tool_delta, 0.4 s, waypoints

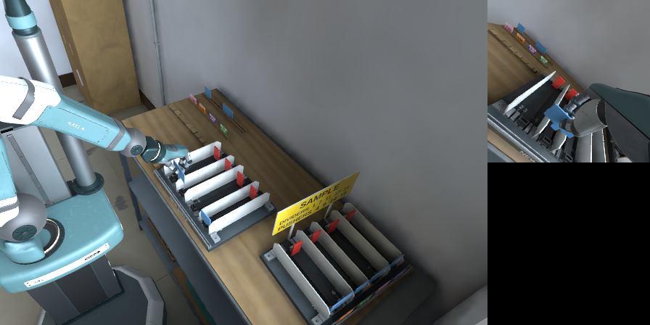R -153 794 727, 8 100 6, 80 -9 59, 0, tips 15 41 124, 23 54 125, 6 54 125. Base. Camera 948, 5 72 70, 100 -7 0

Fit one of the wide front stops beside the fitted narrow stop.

R500500500500500500500t501515494i499493497m500493496 B577500501
